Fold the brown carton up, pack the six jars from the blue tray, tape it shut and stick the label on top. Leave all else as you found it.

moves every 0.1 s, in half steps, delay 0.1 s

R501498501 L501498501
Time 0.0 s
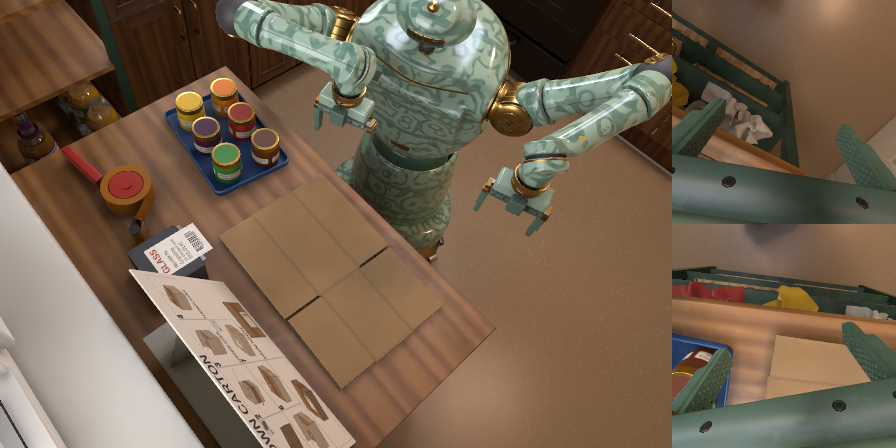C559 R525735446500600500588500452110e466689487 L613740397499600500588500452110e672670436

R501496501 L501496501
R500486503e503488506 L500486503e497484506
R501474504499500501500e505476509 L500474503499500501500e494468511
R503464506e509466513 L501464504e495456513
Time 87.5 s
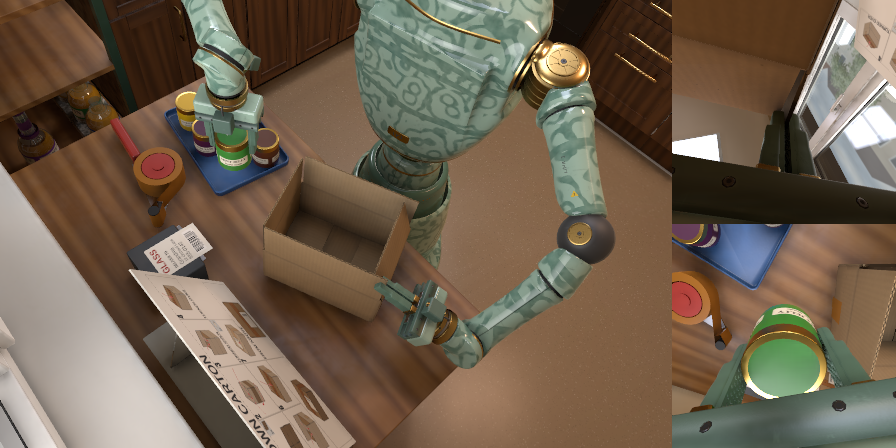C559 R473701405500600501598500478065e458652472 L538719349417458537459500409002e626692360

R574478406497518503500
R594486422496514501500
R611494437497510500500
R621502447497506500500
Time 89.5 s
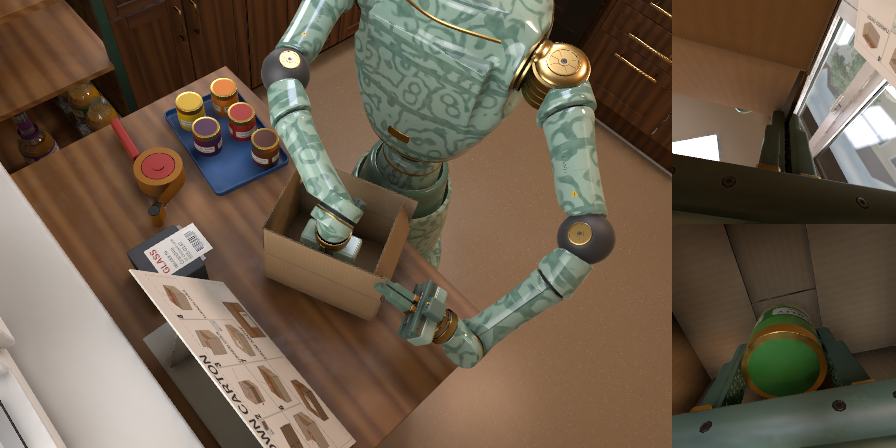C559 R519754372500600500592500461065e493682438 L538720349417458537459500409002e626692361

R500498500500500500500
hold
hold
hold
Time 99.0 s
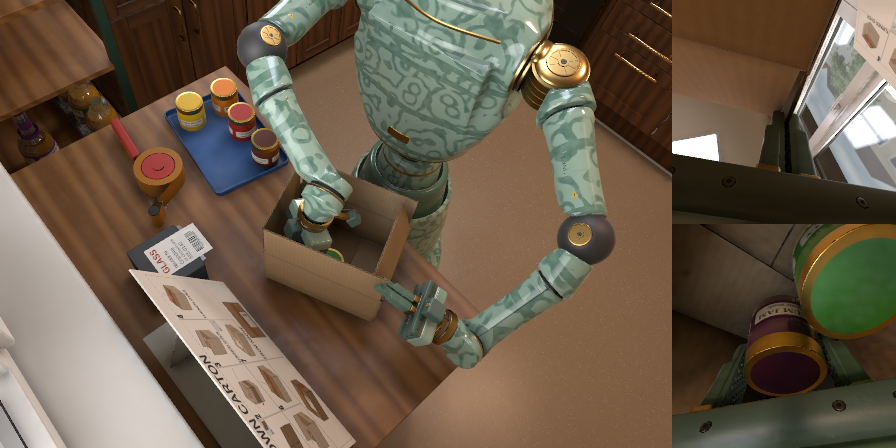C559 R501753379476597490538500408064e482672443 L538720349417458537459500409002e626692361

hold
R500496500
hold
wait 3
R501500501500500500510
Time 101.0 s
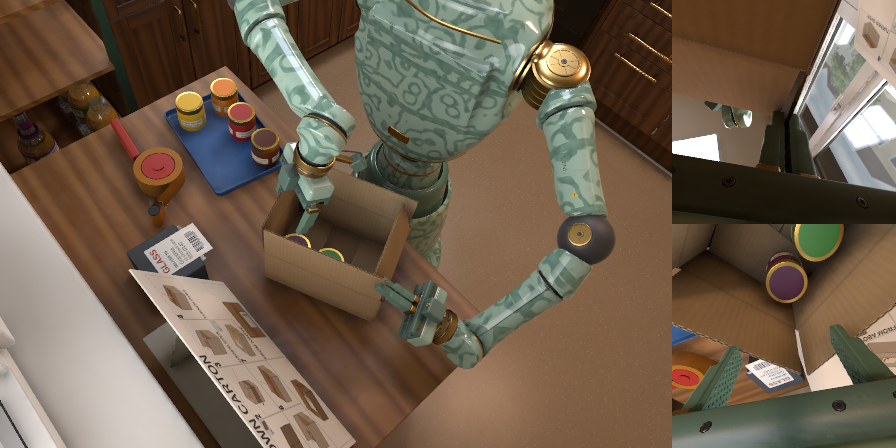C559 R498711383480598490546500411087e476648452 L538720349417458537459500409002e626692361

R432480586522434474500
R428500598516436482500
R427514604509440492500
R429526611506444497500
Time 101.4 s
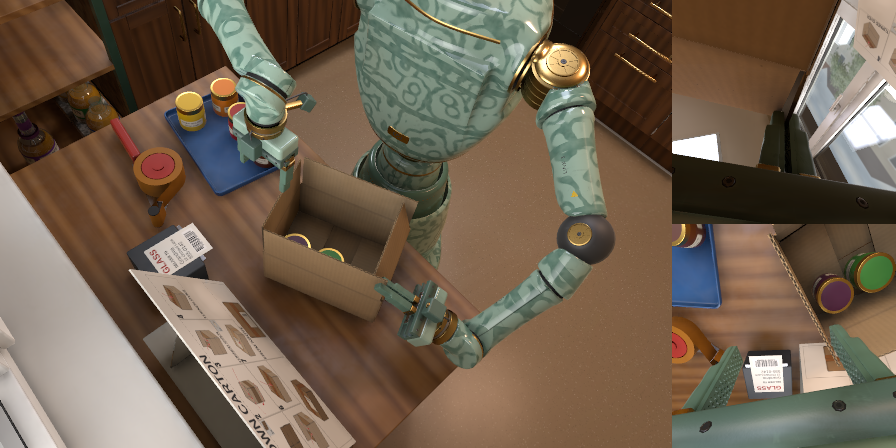C559 R482706402499600499584500446087e457654474 L538720349417458537459500409002e626692361

R429534614504446499500
R430538615503446500500
R431542614503446500500
R431542614503448500500
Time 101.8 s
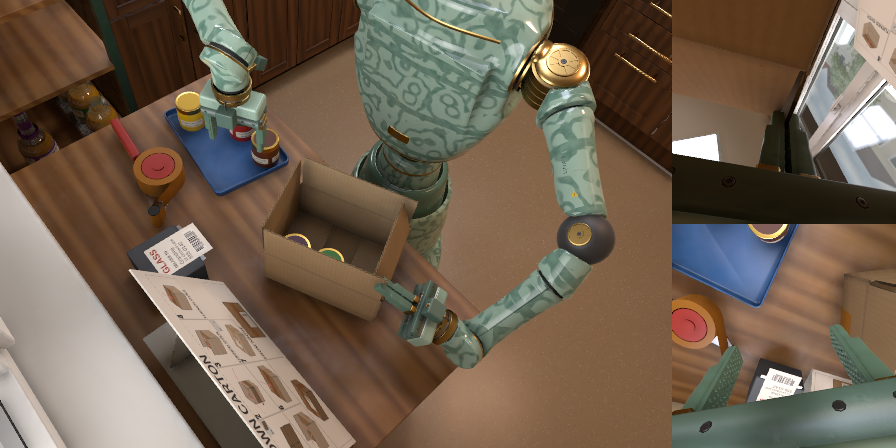C559 R467713425500600499599500483087e447663498 L538720349417458537459500409002e626692361

R431544614503452500500
R431546614503456500500
R431548614503458500500
R431548614503460500500
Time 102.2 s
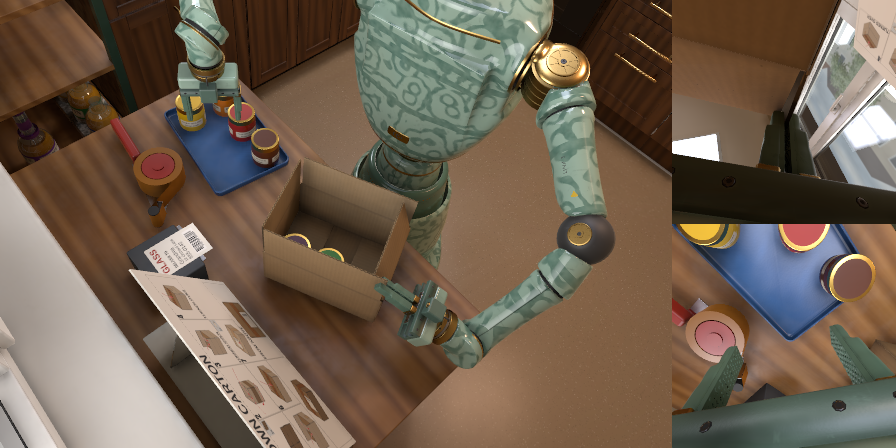C559 R453722448500600499599500517087e447672524 L538720349417458537459500409002e626692361

R433548612501460501500
R433548610501462501500
R440542600501464501500
R464524561501478499500
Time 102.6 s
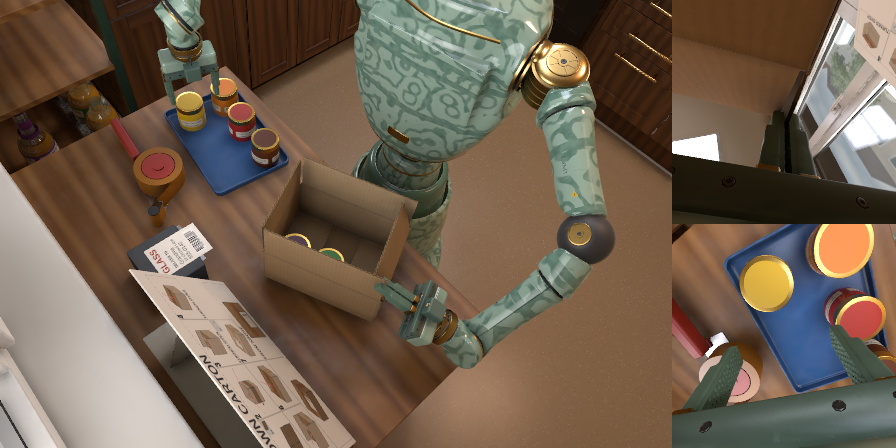C559 R438733471500600500590500544087e453674544 L538720349417458537459500409002e626692361

R488508522
R499500501501500501500
hold
hold
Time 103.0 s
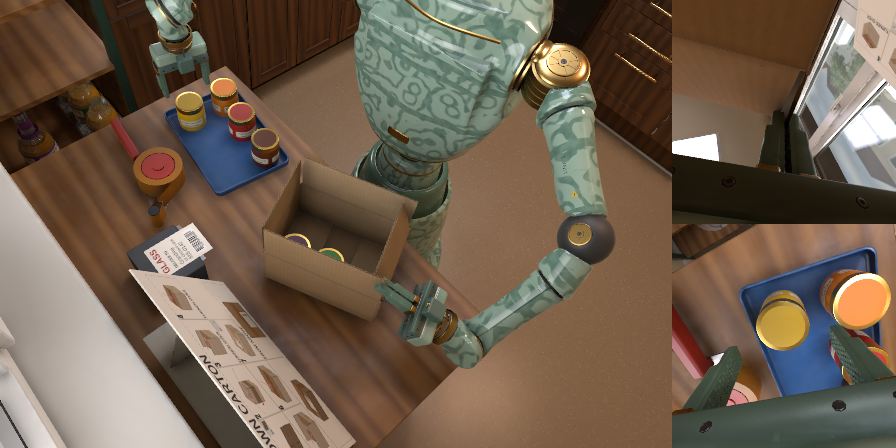C559 R435735476500600500587500550087e454674546 L538720349417458537459500409002e626692361

R501530501
R501560501
R503570503
R503564500
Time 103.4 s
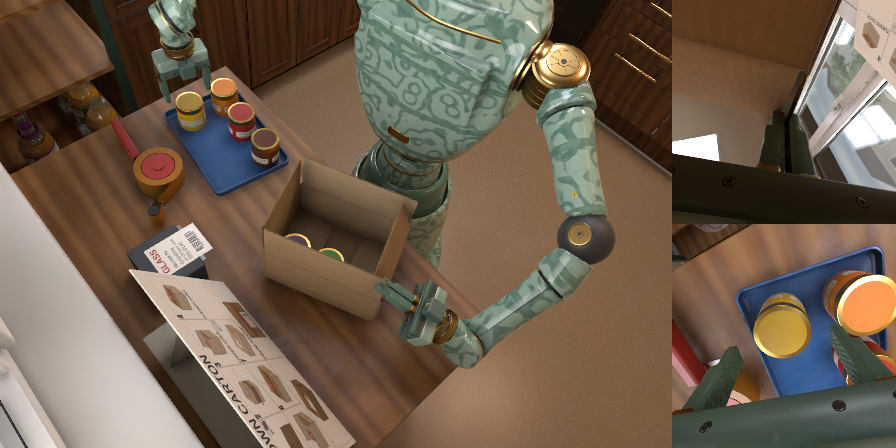C559 R435743476500600501587500550087e454676544 L538720349417458537459500409002e626692361

R503556500
R501546501
R500526503
R501510501
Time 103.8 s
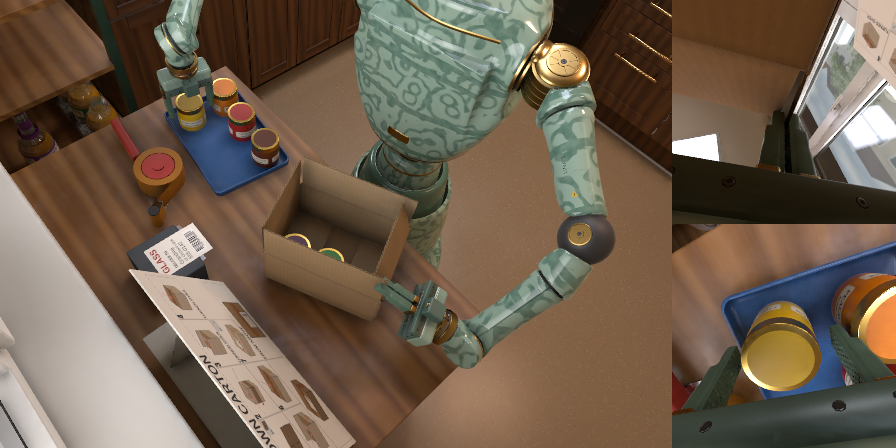C559 R435754476500600501587500550087e453678543 L538720349417458537459500409002e626692361

hold
R501498501500498500460
R501498501500498500460
R500498500500500500460
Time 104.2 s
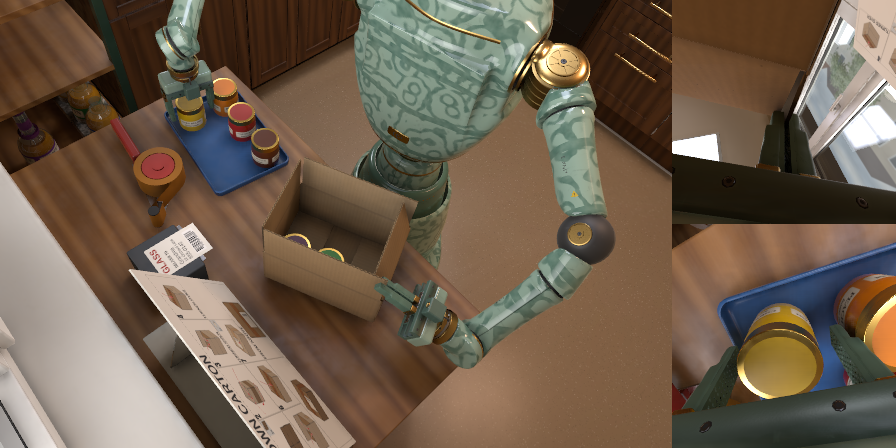C559 R435755476500600500586500550065e453678543 L538720349417458537459500409002e626692361

R500498500500500500490
R500498500499500501490
R501498501499500501490
hold
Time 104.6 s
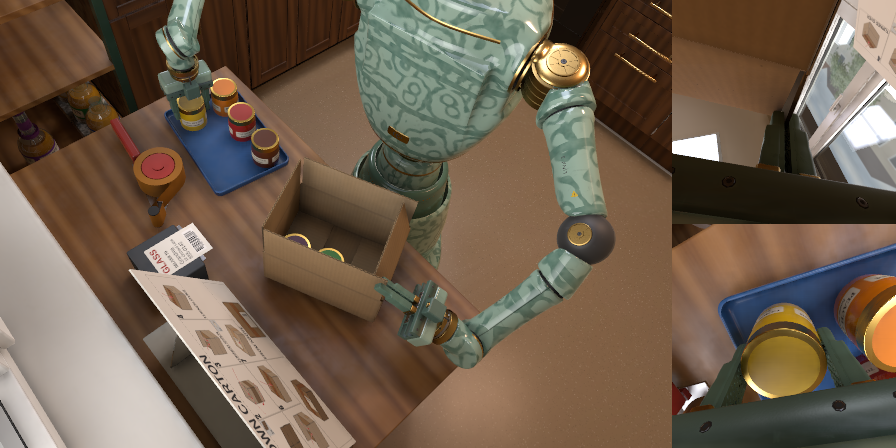C559 R435755476500600500586500550065e453678543 L538720349417458537459500409002e626692361

hold
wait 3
R500442500
R500386497
R507366488500498500500
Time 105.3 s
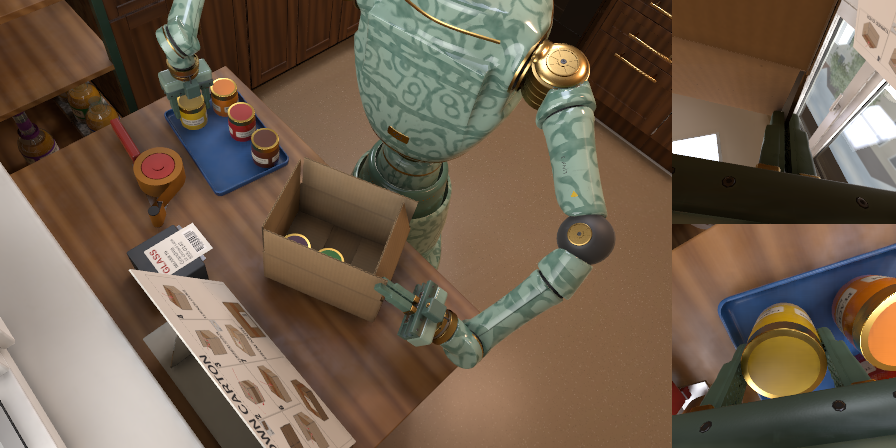C559 R435747476499600500586501550065e454676545 L538720349417458537459500409002e626692361

R519378474501490499500
R534394449501466499500
R548410425500442500500e472484438
R561422410499430499500
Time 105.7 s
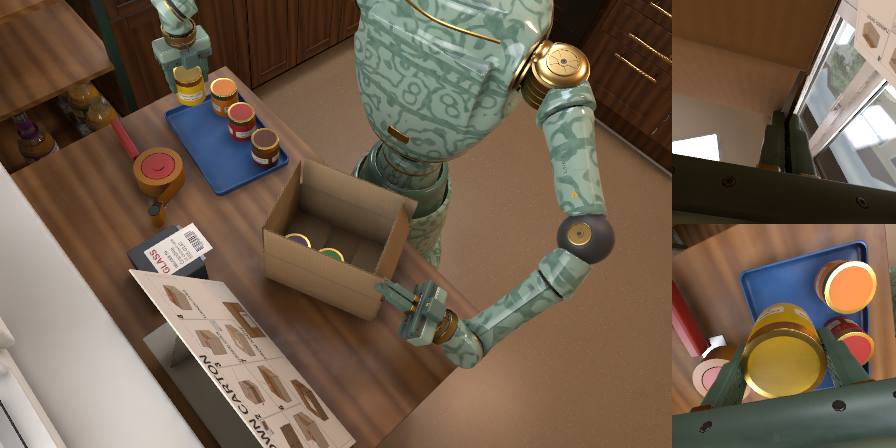C559 R441724468500600500577500564065e451673538 L538720349417458537459500409002e626692361

R568428403499428499500
R571432400500428500500
R571438398500428500500
R573448396499426499500
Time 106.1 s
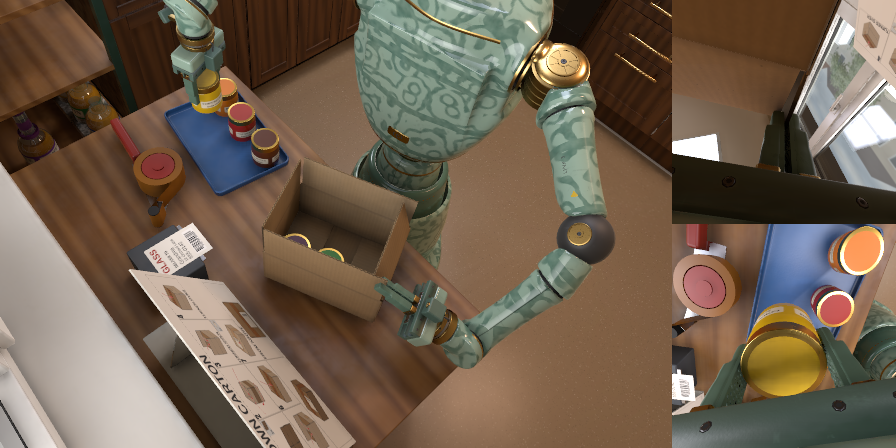C559 R455709448500600501534500594065e446668515 L538720349417458537459500409002e626692361

R573456396499424499500
R574464395497422500500
R577470395497422500500
R578476396499422499500
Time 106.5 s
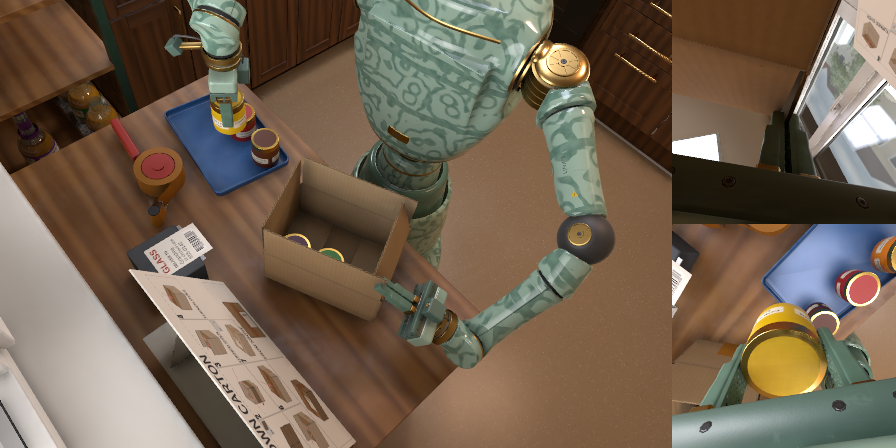C559 R470701426500600500477500597065e449665489 L538720349417458537459500409002e626692361

R581480399500424500500
R592486408497434500500
R603492420497444500500e558496404
R612498433497454500500e565496409
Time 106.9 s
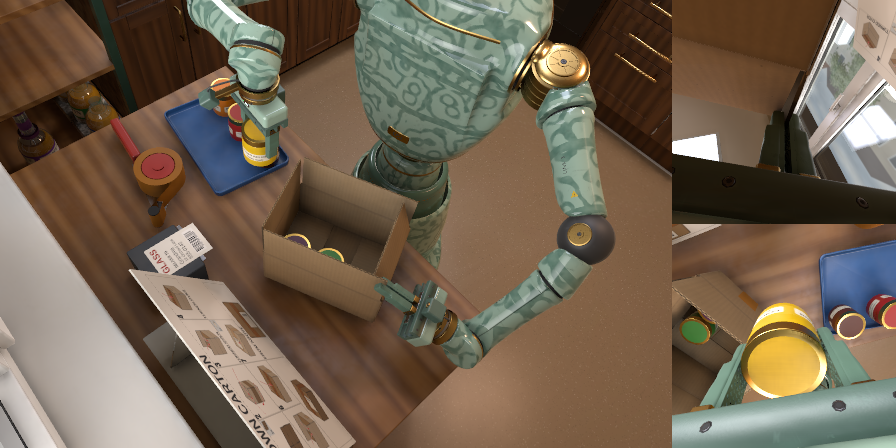C559 R489697405500600501432500573065e460664465 L538720349417458537459500409002e626692361

R619500440497458500500e572504413
R622504443499460499500e580508416
R618512447499464499500
R592542460497474500500
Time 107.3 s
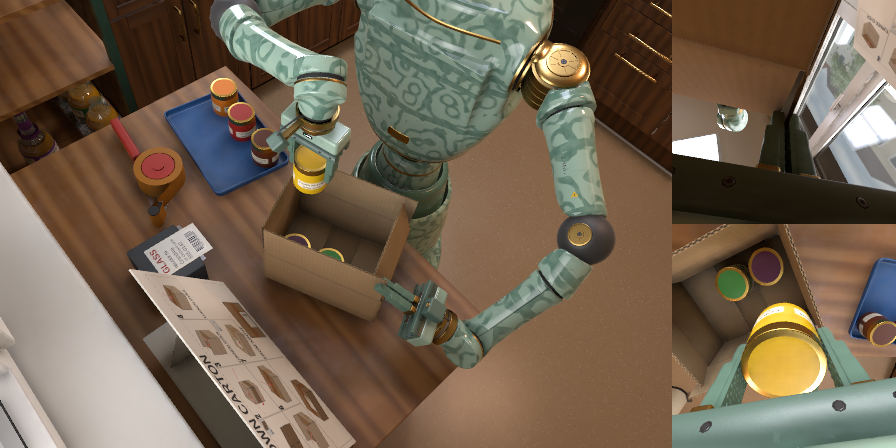C559 R514698392500600501412500548065e477665447 L538720349417458537459500409002e626692360

R557574476497482500500
R526606492
R508626503
R504636510e505618517
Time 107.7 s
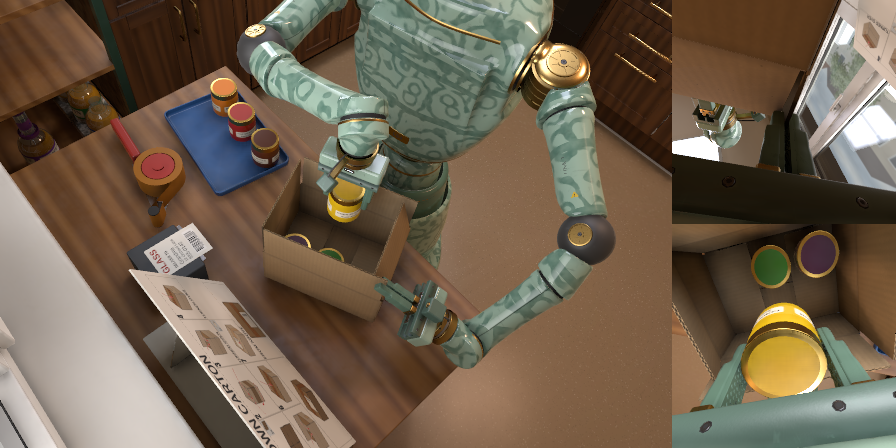C559 R525716388500600500407500538065e482682444 L538720349417458537459500409002e626692360

R501636513500500500500
R501632510
R498622507
R498590504
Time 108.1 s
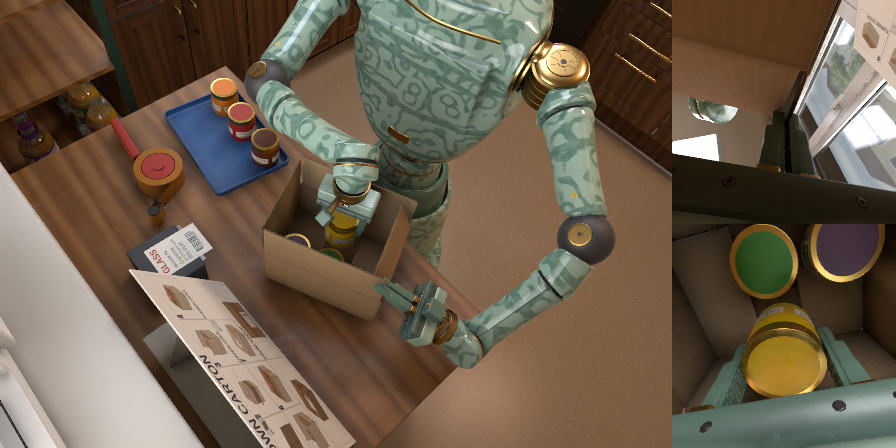C559 R526744389500600500407500537065e486704448 L538720349417458537459500409002e626692361

R498556504
R497526503
hold
hold
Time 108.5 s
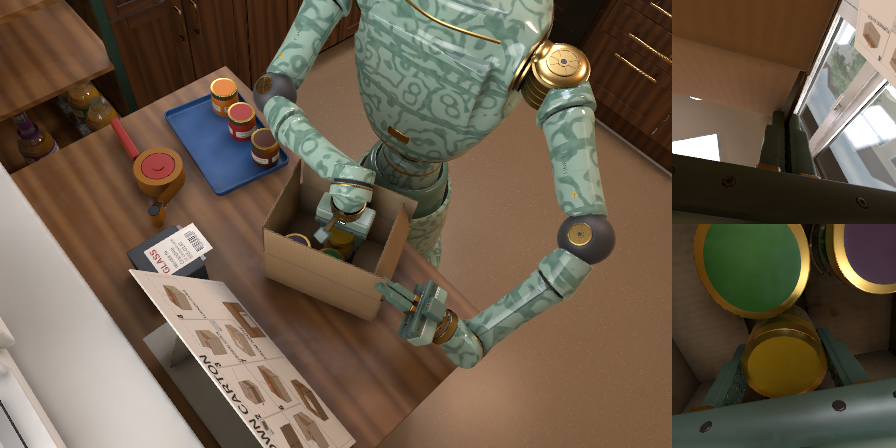C559 R526754389500600499407500538065e487709450 L538719349417458538459499409002e626692361

hold
R500498500500500500500
hold
hold
hold
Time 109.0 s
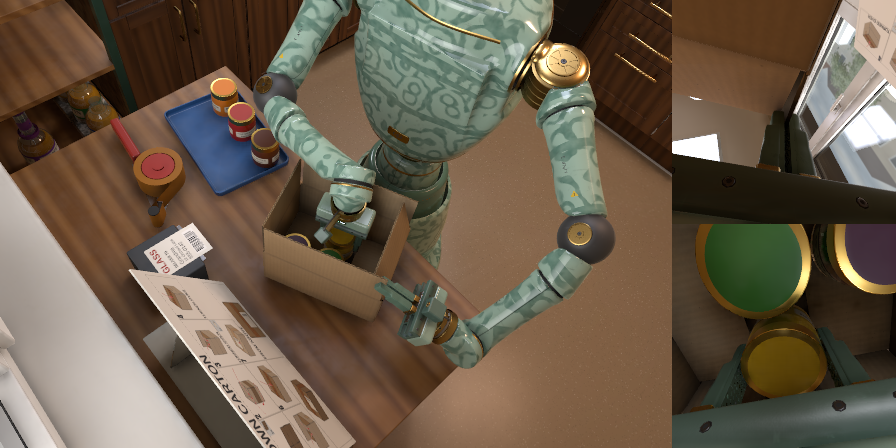C559 R526754389500600499407501537065e487709450 L538720349417458537459500409002e626692361

R499500501500500500510
hold
hold
R497462503501502501500
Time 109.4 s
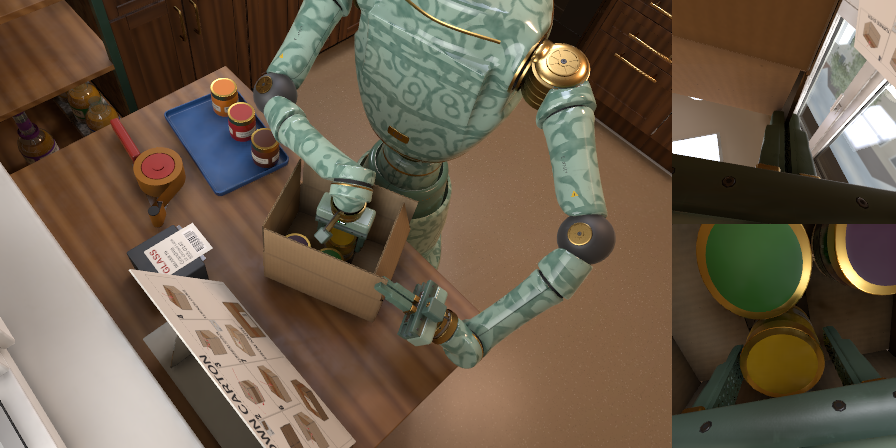C559 R526754389500600499407501537075e487709450 L538720349417458537459500409002e626692361

R494408503
R496370501500502500500
R499358501500502500513
R489364502
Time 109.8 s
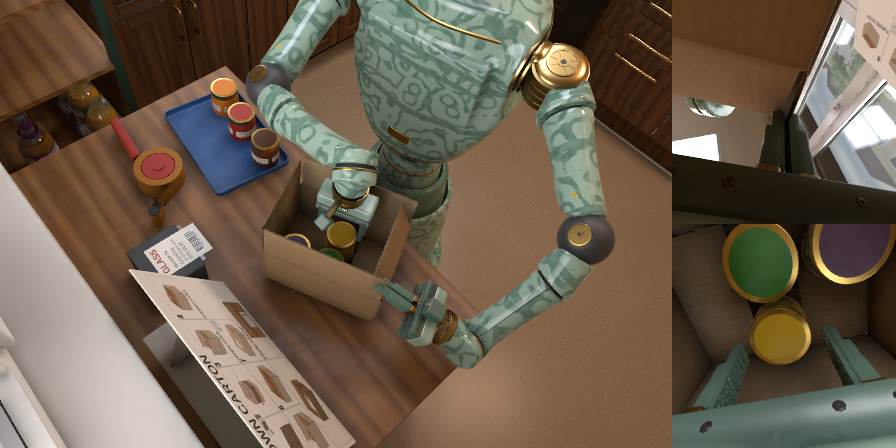C559 R525734389500600499407500538077e482692446 L538720349417458537459500409002e626692361

R474376505
R446400510501500499500
R419426516501498499500
R390452521501496499500e445476544
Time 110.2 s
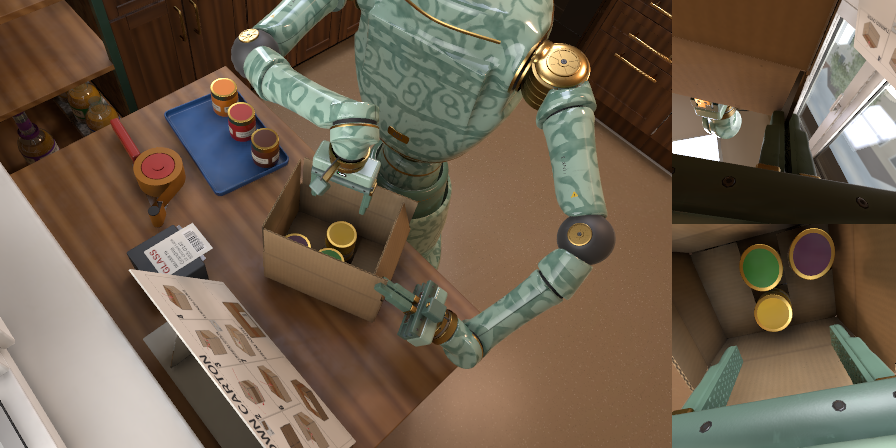C559 R517711390500600499407500537088e475675448 L538720349417458537459500409002e626692361

R375468527e437484559
R378486540500496500500e436488566
R396498556500496500500
R425518578501496501500
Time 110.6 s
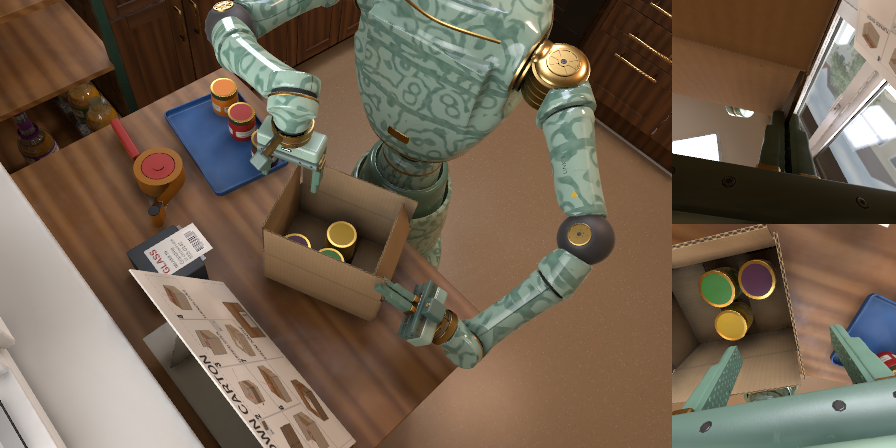C559 R492706397500600499406501535088e461673462 L538720349417458537459500409002e626692361

R450536599501494501500
R471552615503492500500
R482562624507494499500
R486568628516494496500
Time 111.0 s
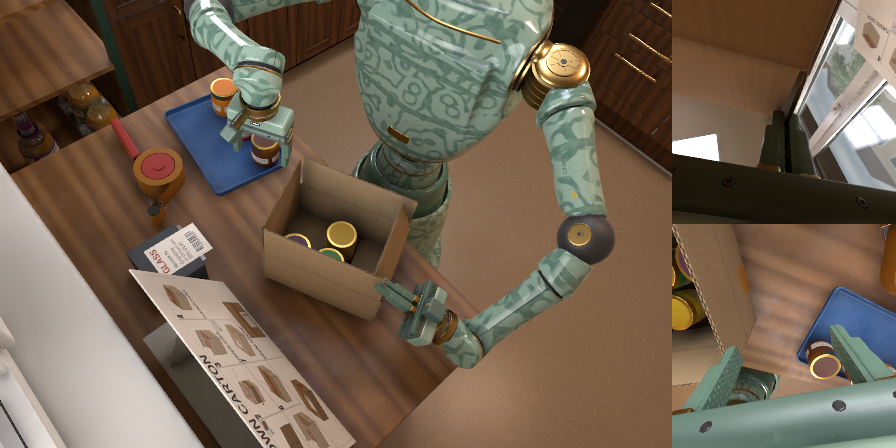C559 R482714418500600500405500530088e450681484 L538720349417458537459500409002e626692361

R487572630526494492500e480536593
R489576628531496490500
R489576626534496490500
R493554592526496492500
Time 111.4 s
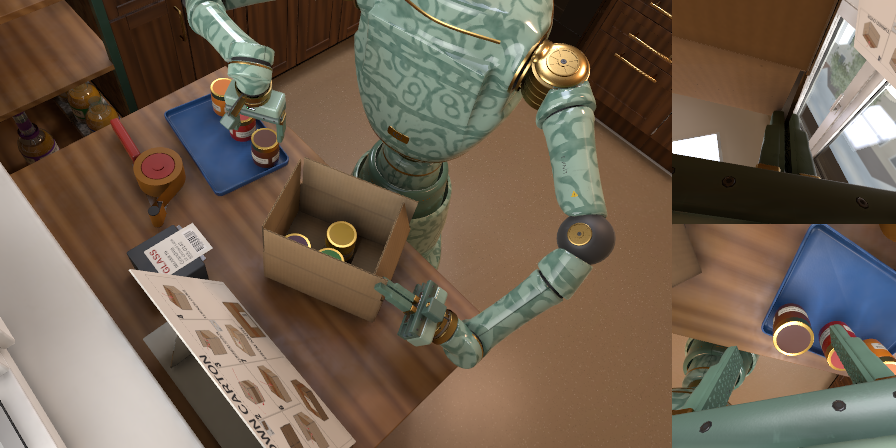C559 R479730445505598517404500527088e447688503 L538720349417458537459500409002e626692360

R497522541
hold
hold
R517532498
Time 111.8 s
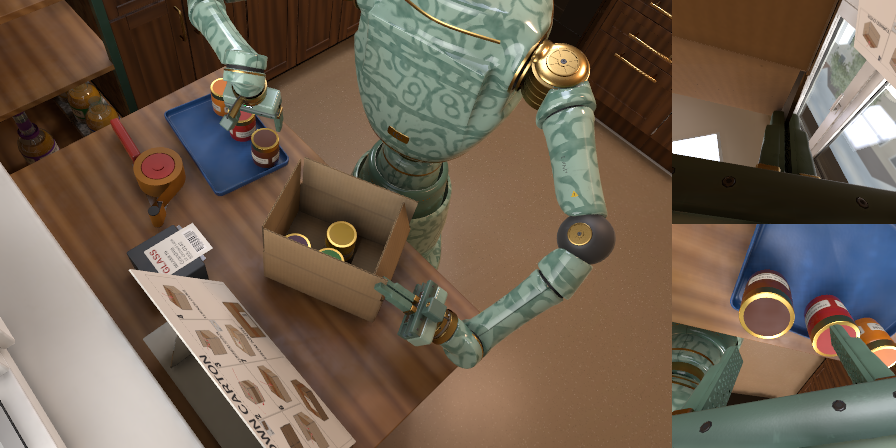C559 R478734453507597525403500525088e447688506 L538720349417458537459500409002e626692361

R531562495
R527570497
R510564499
R501558501
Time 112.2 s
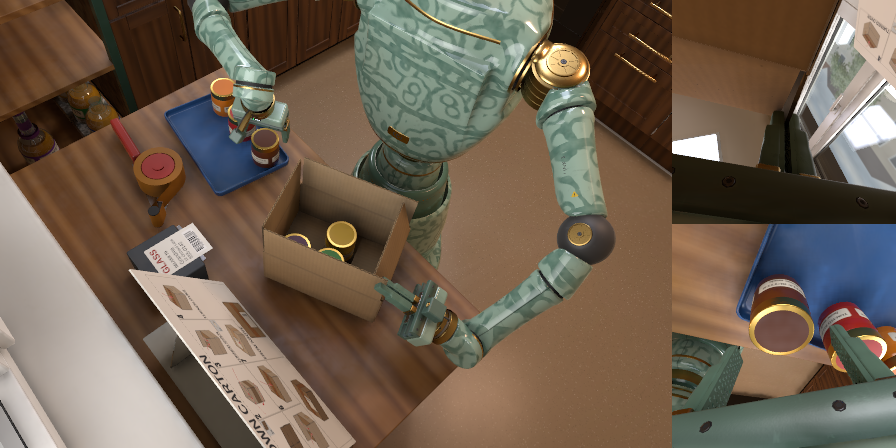C559 R483746452507596525403500526088e450698505 L538720349417458537459500409002e626692360

R500548503
R501528501
hold
hold
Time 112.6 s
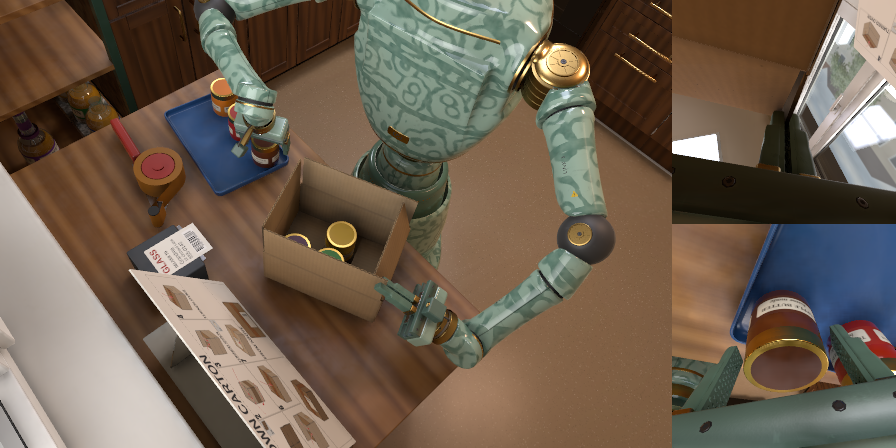C559 R483755452507597525403501526088e451702506 L538720349417458537459500409002e626692361

R500498500499500501460
R500498500500500500460
R501498501500500500460
R501498501500500500490
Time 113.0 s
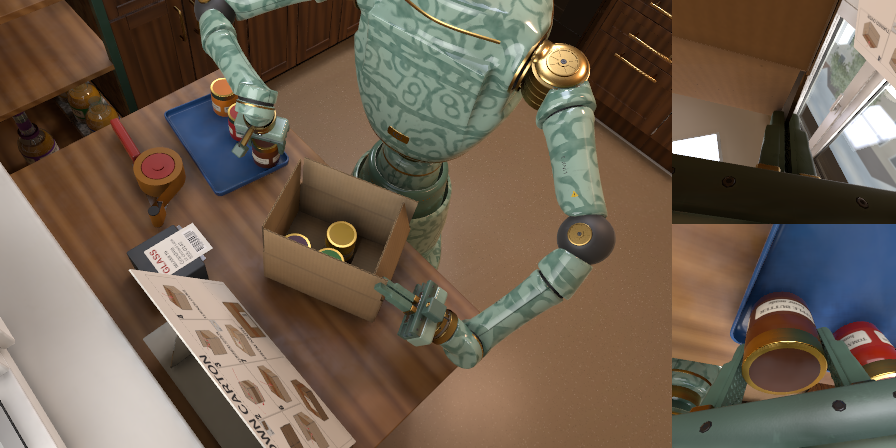C559 R482755452507597525403500526065e451702506 L538720349417458537459500409002e626692361

R501498501500500500490
R501498501500500500490
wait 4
R500440500
R500382497
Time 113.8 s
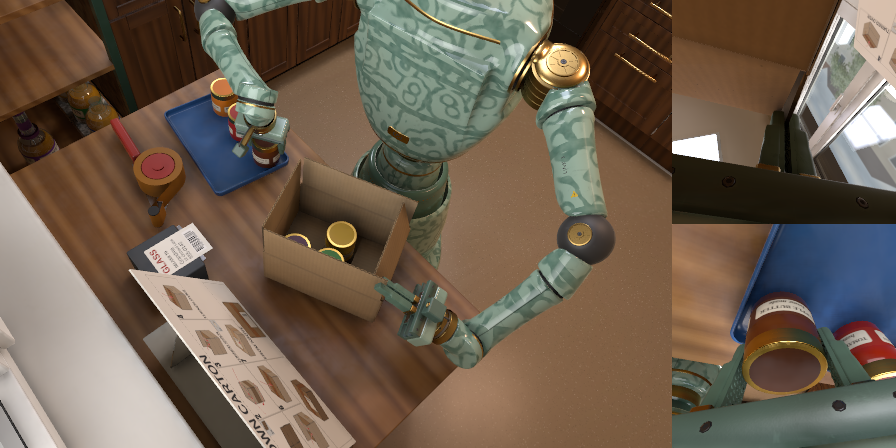C559 R483754452507597525403500526065e450700505 L538720349417458537459500409002e626692360

R500356486499498501500
R501364472497494500500
R502374443490484501500e493400449
R501384419483474502500e503406439
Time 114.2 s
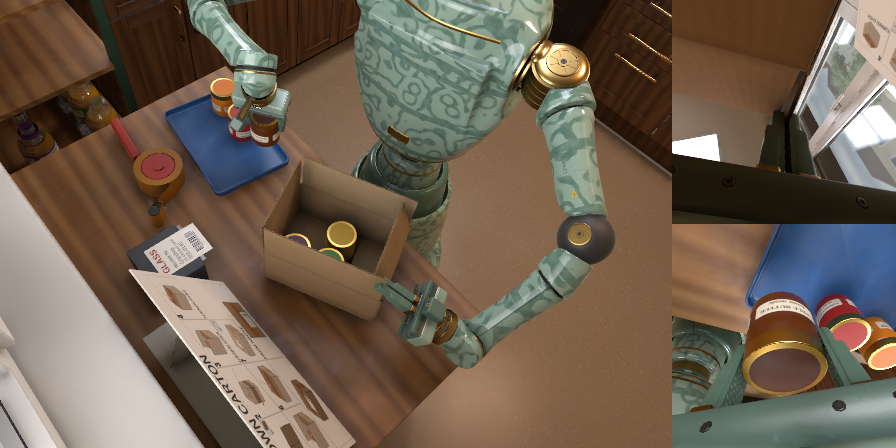C559 R483726448506597523402501522065e447679498 L538720349417458537459500409002e626692361

R504394403479468504500e512416434
R506402393480466502500
R508420383487462501500e532450412
R511440377493458501500e547458398
